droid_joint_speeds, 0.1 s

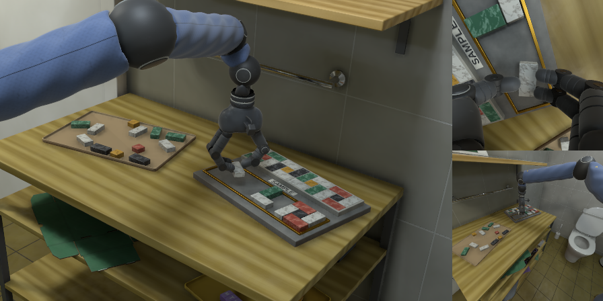R joints 117 34 -133 71 -70 30 -22, 932 -424 64, 0 2 -100, -83 56 1, 20, tips 0 -22 159, 15 20 160, -15 21 160. Torso joints 540. Base. Camera -149 -1284 793, 69 57 -44, 66 -75 5

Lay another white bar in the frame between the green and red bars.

[0.00, 0.03, -0.27, -0.39, 0.02, 0.23, -0.98, 0.97, 0.000, 0.000, 0.000, 0.000, 0.000, 0.000, 0.000, 0.000, 0.000, 0.000, 0.000, 0.000, 0.00]
